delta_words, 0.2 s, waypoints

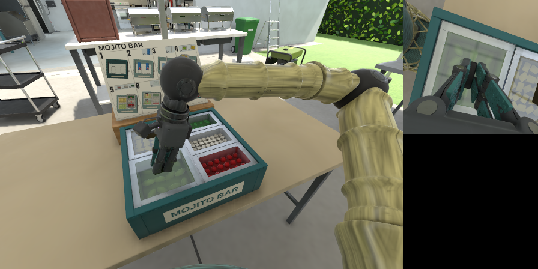R -108 343 300, -30 95 -11, -39 -2 92, 14. Base. Head -8 39. Camera 481, 0 63 78, 100 0 0

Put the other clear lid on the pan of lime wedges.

R down 4 away 2 tipnear 2 tipleft 1 close 14 B500500500 E501500
